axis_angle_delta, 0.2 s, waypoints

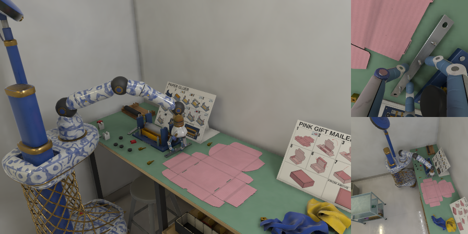R 371 -517 17, 0 1 -100, 28 96 1, 46, tips 0 -10 147, 36 21 147, -36 22 147. Base. Camera -868 -1330 915, 75 50 -43, 53 -84 -6

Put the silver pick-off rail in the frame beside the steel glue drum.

position: 0.0 0.0 2.0; rotation: -0.92 -0.38 0.12 0.1; gripper: 3.1; thumb: 0.0 1.0 -0.5; index: -0.2 -0.8 -0.2; middle: 0.2 -0.8 -0.1
base: 0.0 0.0 0.0
